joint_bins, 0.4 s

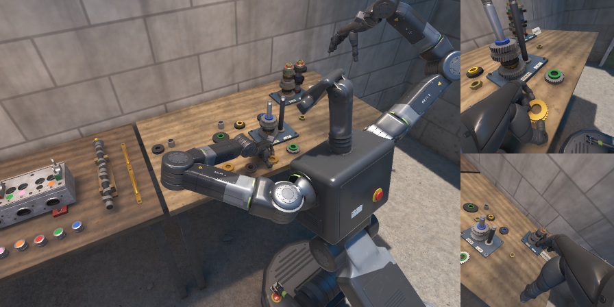R joints 24 124 40 98 -59 93 -152, 369 -345 381, 0 0 -100, 100 0 0, 96, tips 15 -12 123, 21 106 124, 4 106 125, -13 107 122, -28 104 102. L joints 117 41 -112 127 84 -27 51, 373 -16 -1, -37 -34 -87, -68 74 0, 29, tips 16 -17 107, 16 -78 108, 6 -44 74, -10 -40 66, -21 -39 60. Torso joints 133. Base. Camera -253 606 842, 62 -40 -67, -58 -81 -5

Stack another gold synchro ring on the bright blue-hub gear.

128 128 128 128 128 128 128 255 128 128 128 128 128 128 128 128 128 128 128 128 128 128 128 130 129 129 128 133 127 126 37 128 126 127 128 130 127 128 128 124 128 128 125 129 128 124 128 128 128 128
